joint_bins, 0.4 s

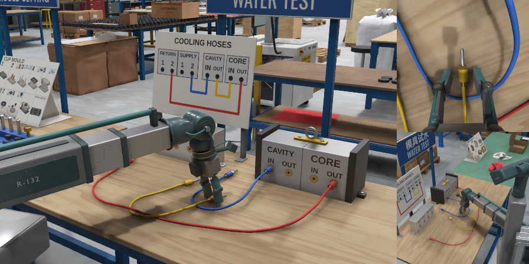R joints -53 93 75 103 0 -81 -1, 465 545 21, 13 17 -98, 80 -60 0, 39. Torso joints 567. Base. Camera 812 -577 610, -31 90 -32, 95 32 -1

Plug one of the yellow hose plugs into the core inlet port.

128 128 128 128 128 128 128 0 128 128 128 128
